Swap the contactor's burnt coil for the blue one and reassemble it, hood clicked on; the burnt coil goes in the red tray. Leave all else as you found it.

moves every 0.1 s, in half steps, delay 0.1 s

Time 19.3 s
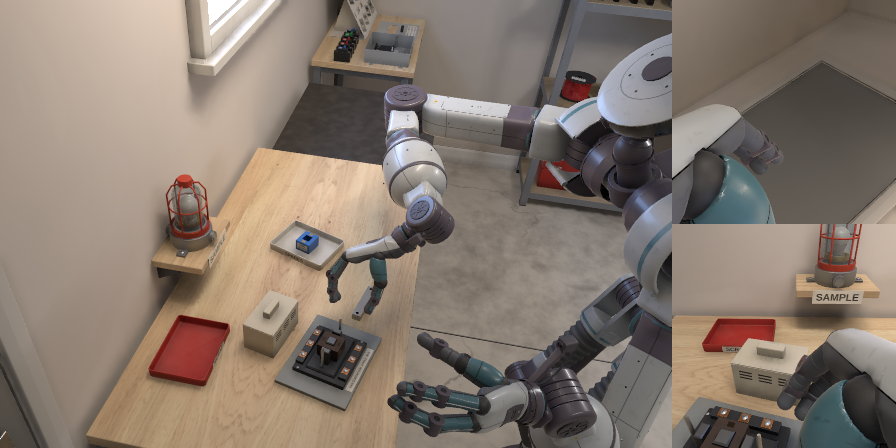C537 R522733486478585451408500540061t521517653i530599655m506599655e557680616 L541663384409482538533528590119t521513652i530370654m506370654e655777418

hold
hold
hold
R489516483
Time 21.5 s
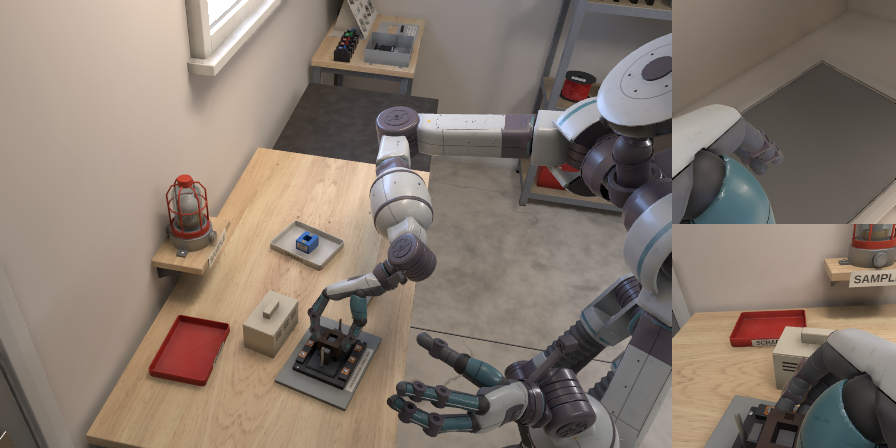C537 R512745470477582448408499540044t521526653i529590655m506590654e552689601 L541662384409482538533528590119t521513652i530370654m506370654e655777418

R476426499500506500500t502518496i500486497m500493498
R454446500500514500500t501516497i500488498m500494499
R426474496500524500500t501515497i500490498e488482463
R404496497500530500500e487494451
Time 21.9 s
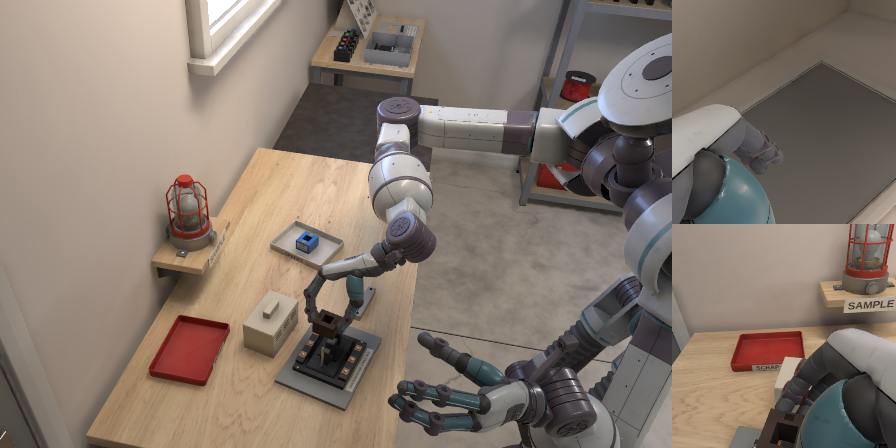C537 R507730470474582449410500544044t521525653i530590655m505590654e551682600 L541662385409482538533528590119t521513652i530370654m506370654e655777418

R396508494500532500500e487502441
R394510496500534502500t501516497i500489498
R394508496500534502500
R396510496502534502500t501517497
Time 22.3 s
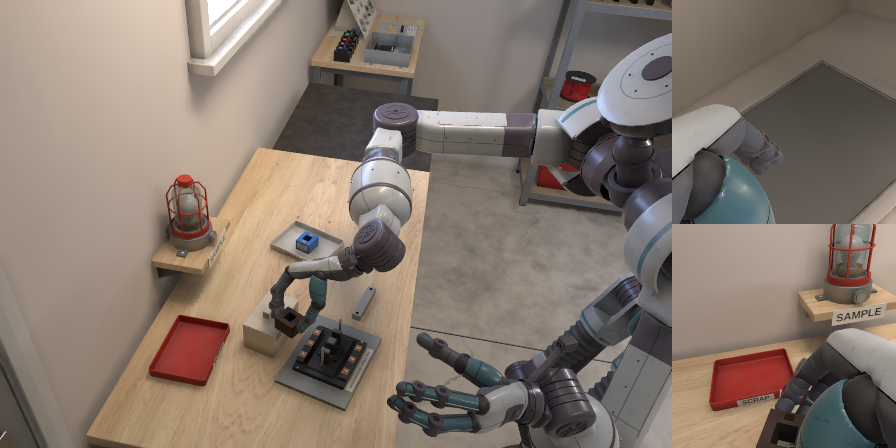C537 R486731470464582456422500563045t521525653i530590655m505590655e548681588 L541662384409482538532528590119t521513652i530370654m506370654e655777418

R394508496502532502500
R394510494500532502500t501516497m501494498
R394510496500534502500
R396510496500534502500
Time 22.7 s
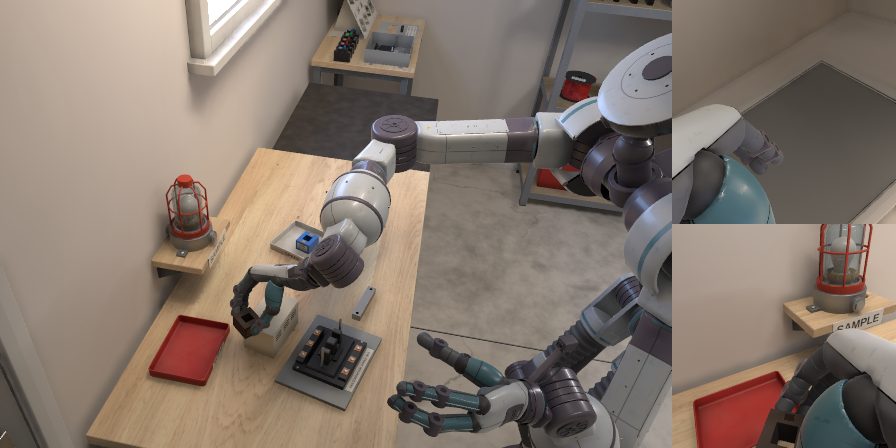C537 R463733470455583465439500579045t521525653i530590655m506590655e546682572 L541663384409482538532528590119t521513652i530370654m506370654e655777418

R398508497502532504500
R404510495502530504500t501518497i500488498
R418522496502526502500
R436538497500520502500
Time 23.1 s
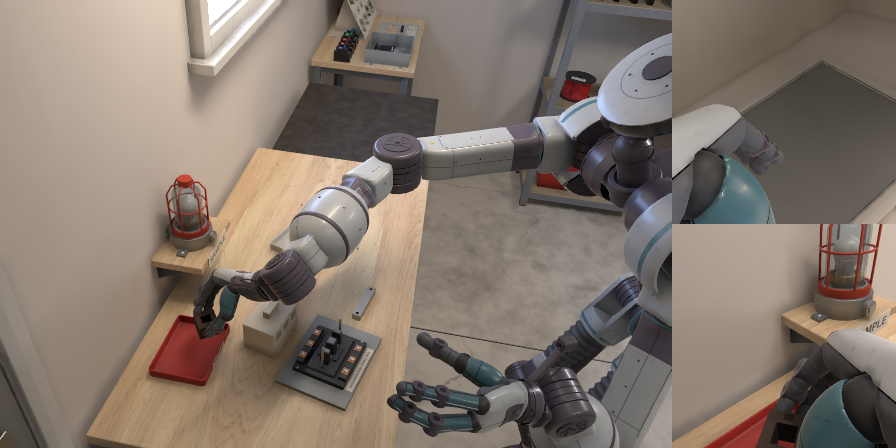C537 R441735469449583477458500591045t521525653i530590655m506590654e548683549 L541663384409482538532528590119t521513652i530370654m506370654e655777418

R462552498500512504500
R484554501t502517497i499489498
R498540502
hold
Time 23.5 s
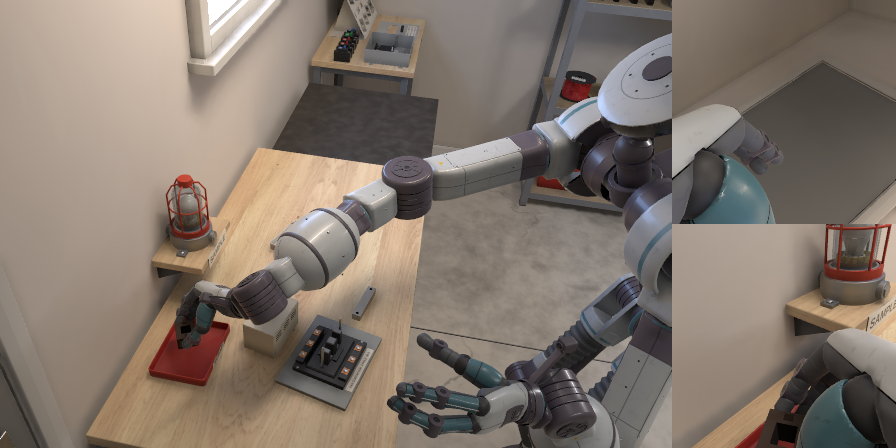C537 R432744469446582482467500595045t521525653i530589655m506590654e552687532 L541663384409482538532527590119t521513652i530370654m506370654e655777418

R500502500t502516497i500490498
hold
R502502500500502500500
R504512502
